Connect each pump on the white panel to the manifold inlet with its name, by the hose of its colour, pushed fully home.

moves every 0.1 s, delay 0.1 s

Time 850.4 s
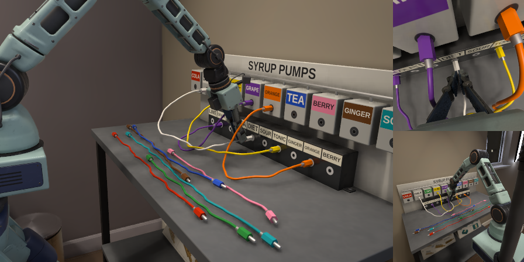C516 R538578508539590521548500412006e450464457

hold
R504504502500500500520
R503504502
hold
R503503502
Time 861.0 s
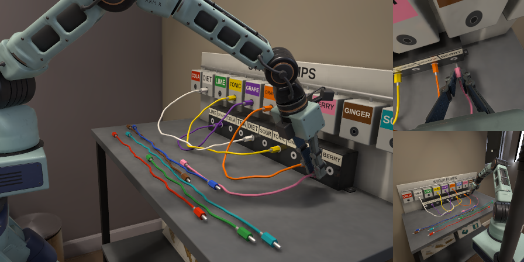C516 R574577438544587524548500412015e465479415

hold
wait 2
R502500502500499500500
R503500504500498500500
R504500504
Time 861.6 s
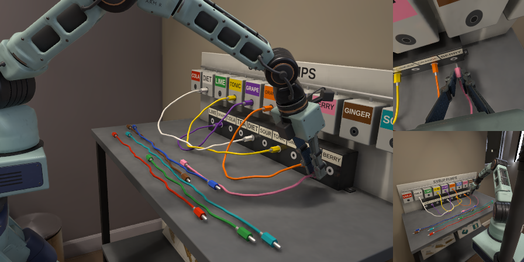C516 R574577438543587524548500412015e465480415

R504500504500499500500
R504500503
R505500503
R505500502
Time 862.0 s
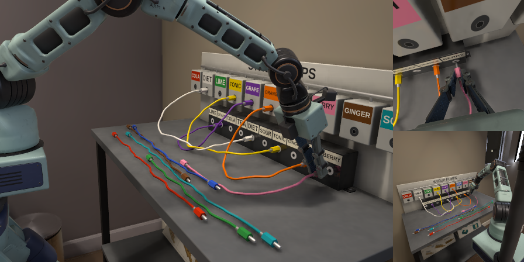C516 R576577440543587525550500413015e466481415

R505500503
R506500503
R507500504
R509500505
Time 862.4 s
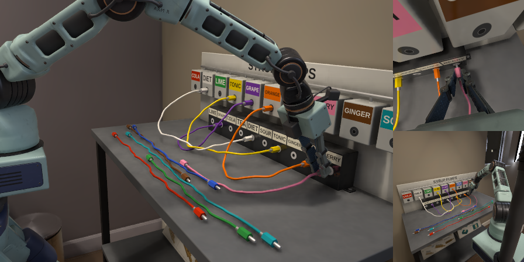C516 R578577440542587524550500413015e468483417

R511499506
R512499507
R514499508
R516499509501500497500
